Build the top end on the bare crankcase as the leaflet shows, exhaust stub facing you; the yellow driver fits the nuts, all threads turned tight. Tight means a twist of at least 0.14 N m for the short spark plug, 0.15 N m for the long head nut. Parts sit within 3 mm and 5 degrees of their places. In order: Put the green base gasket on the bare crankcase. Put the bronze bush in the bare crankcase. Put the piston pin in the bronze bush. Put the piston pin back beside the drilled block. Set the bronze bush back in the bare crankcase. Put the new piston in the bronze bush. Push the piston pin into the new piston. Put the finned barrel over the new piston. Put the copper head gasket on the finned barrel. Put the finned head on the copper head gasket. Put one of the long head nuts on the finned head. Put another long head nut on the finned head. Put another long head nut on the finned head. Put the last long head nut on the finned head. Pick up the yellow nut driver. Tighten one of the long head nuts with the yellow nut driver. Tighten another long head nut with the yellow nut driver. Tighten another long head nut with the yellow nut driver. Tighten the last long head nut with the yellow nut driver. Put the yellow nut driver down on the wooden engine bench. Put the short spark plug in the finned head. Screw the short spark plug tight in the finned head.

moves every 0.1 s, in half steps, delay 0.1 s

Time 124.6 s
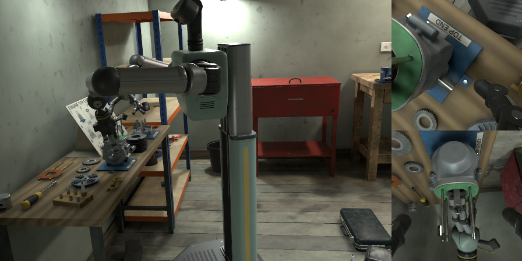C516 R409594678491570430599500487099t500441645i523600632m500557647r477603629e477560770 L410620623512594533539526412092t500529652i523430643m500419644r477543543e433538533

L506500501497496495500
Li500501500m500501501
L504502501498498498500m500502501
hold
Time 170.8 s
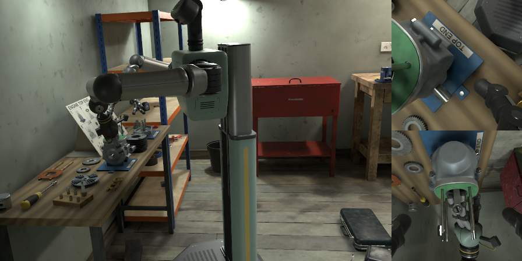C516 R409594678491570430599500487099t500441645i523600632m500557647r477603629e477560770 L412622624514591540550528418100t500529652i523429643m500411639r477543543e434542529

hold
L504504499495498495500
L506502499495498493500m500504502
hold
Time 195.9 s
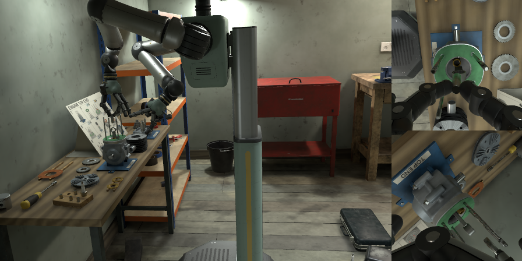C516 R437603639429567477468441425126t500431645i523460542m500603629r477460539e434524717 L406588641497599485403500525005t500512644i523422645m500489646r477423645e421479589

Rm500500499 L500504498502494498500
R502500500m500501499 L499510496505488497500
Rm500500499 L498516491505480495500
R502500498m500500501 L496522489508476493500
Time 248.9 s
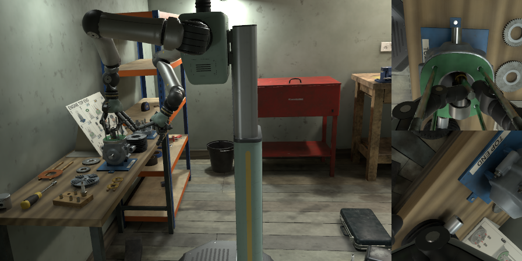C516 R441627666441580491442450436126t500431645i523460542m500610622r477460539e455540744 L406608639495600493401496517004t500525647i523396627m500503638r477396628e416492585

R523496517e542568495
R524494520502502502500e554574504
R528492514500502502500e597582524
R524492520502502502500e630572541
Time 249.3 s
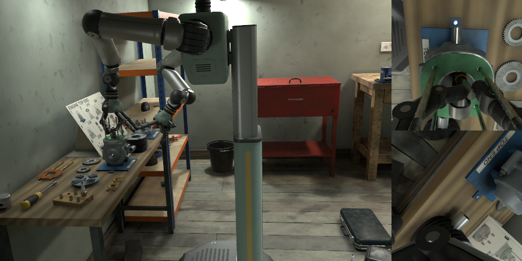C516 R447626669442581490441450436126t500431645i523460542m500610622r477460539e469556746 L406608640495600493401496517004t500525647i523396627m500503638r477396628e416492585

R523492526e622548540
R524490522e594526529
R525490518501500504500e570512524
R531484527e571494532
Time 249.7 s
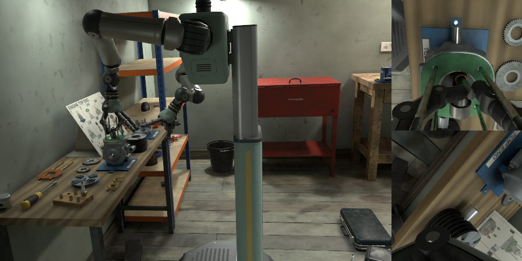C516 R452624674442581491441451436126t500431645i523460542m500610622r477460539e491563754 L406608640495600493401496517004t500525647i523396627m500503638r477396628e416492585

R540476540e574476543
R538476539e534464538
R524486522e497472522
Re488490506
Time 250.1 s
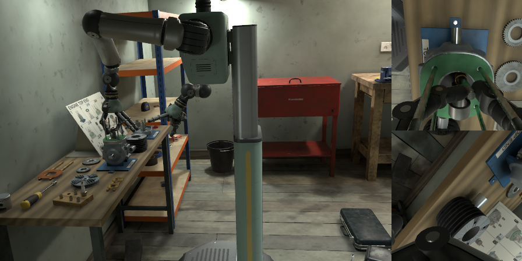C516 R459620682441580492441450436126t500431645i523460542m500610622r477460539e499558761 L406608640495600493401496517004t500525647i523396627m500503638r477396628e416492585

hold
R503498497
hold
hold
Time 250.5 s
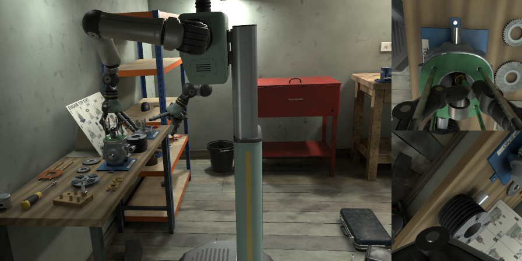C516 R459620682441580492441450436126t500431645i523460542m500610622r477460539e499558760 L406608639495600493401496517004t500525647i523396627m500503638r477396628e416492585

hold
L502500498
L503502497500500498500
L503504497
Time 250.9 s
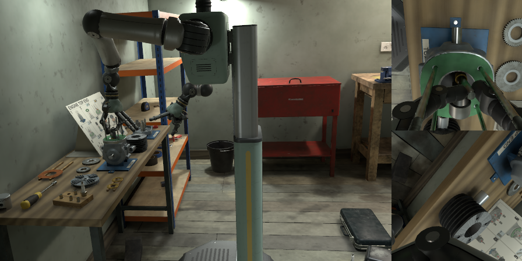C516 R459620682441580492441450436126t500431645i523460542m500610622r477460539e499558760 L406608640495600493401496517004t500525647i523396627m500503638r477396628e416492585

L505502497501500496500
L507500497501500496500
L507498497501500496500
hold
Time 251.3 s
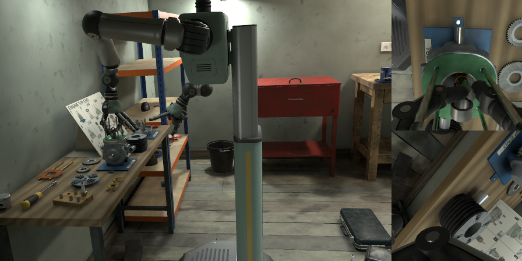C516 R459620682441580492441450436126t500431645i523460542m500610622r477460539e499558760 L407609639498600493401499517004t500525647i523396627m500503638r477396628e416493584

L502500498500500498500
L502500498
hold
hold
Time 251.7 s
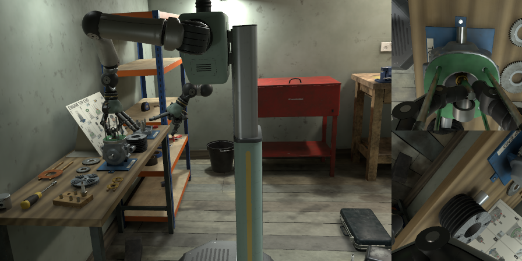C516 R459620682441580492441450436126t500431645i523460542m500610622r477460539e499558760 L407609640499600493401500517004t500525647i523396627m500503638r477396628e416493584

hold
L503498497498500498500
L503500497499500496500
L502500498500500492500
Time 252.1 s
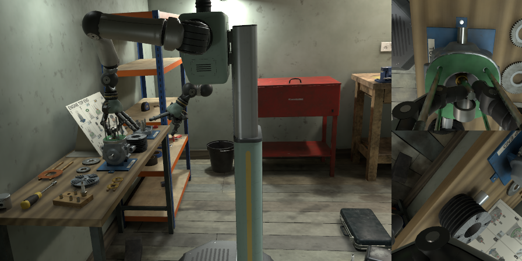C516 R459620682441580492441450436126t500431645i523460542m500610622r477460539e499558760 L407609639501600492401502517004t500525647i523396627m500503637r477396628e416493584

L500500498498500489500
L503502497499500487500
L503502497499500487500
L503502497498500491500
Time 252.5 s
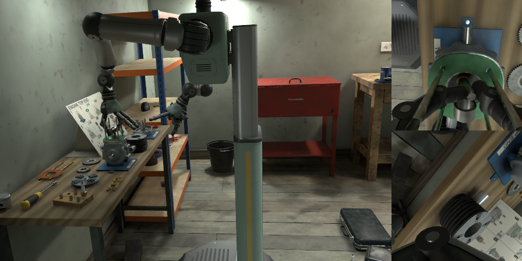C516 R459620682441580492441450436126t500431645i523460542m500610622r477460539e499558760 L407609639509599492402510517004t500525647i523396627m500504637r477396628e416495585

L503502497499500494500
hold
hold
hold
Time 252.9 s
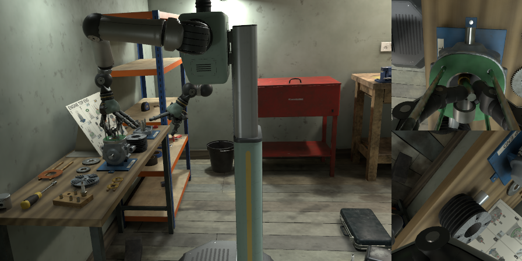C516 R459620682441580492441450436126t500431645i523460542m500610622r477460539e499558760 L407609639511599491402513516004t500525647i523396627m500504637r477396628e416495585

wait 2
L503500497
L503498497
hold
L503496497
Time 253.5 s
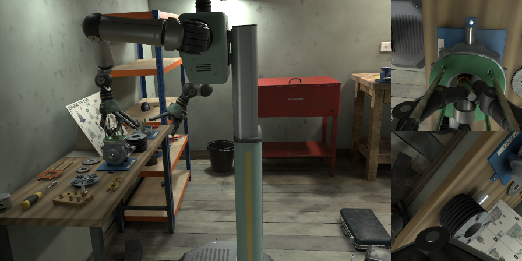C516 R459620682441580492441450436126t500431645i523460542m500610622r477460539e499558760 L407609639512599491402513517004t500526647i523396627m500504637r477396628e416495585

hold
hold
hold
hold
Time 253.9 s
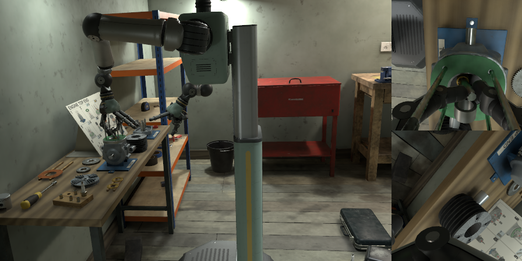C516 R459620682441580492441450436126t500431645i523460542m500610622r477460539e499558760 L407608639512599491402513517004t500526647i523396627m500504637r477396628e416495585

hold
L502498498500500502500
L504498499501498506500
L505498497502498509500
L505498497502496511500
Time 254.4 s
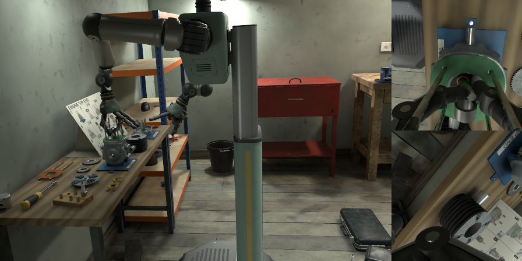C516 R459620682441580492441450436126t500431645i523460542m500610622r477460539e499558760 L408608639509599492402510516004t500526647i523396627m500504637r477396628e416494585

L505500497501496513500
L507500497501496513500
L507498497501498513500
L505498497501498513500
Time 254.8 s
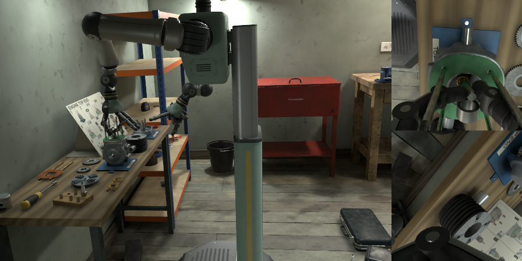C516 R459620682441580492441450436126t500431645i523460542m500610622r477460539e499558760 L408608639501600493401502513004t500526647i523396627m500504637r477396628e416494584

L505500497501496513500
L507500497501496513500
L507500497502498511500
L507500497502498511500
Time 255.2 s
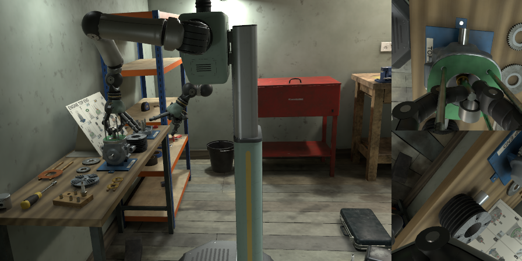C516 R459620682441580492441450436126t500431645i523460542m500610622r477460539e499558760 L409609639491599493401492511004t500526647i523396627m500504637r477396628e416493584

L505502497500498508500
L503504497501498504500
L500504498
L500502498
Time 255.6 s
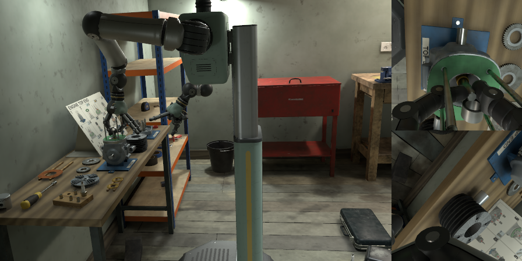C516 R459620682441580492441450436126t500431645i523460542m500610622r477460539e499558760 L409609639487599494401487509004t500526647i523396627m500504637r477396628e416494584

hold
L503500497
hold
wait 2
L500498498500500498500
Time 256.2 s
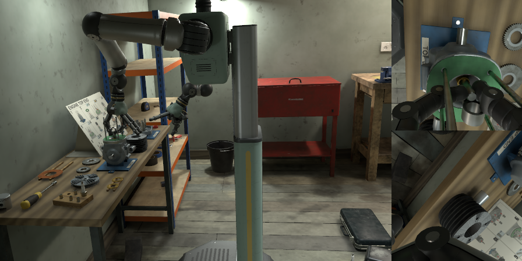C516 R459620682441580492441450436126t500431645i523460542m500610622r477460539e499558760 L409610639487599494401487509004t500526647i523396627m500504637r477396628e416494584

L498496498499502496500
L498496498500502492500
L497496497500502490500
L497496497501504488500
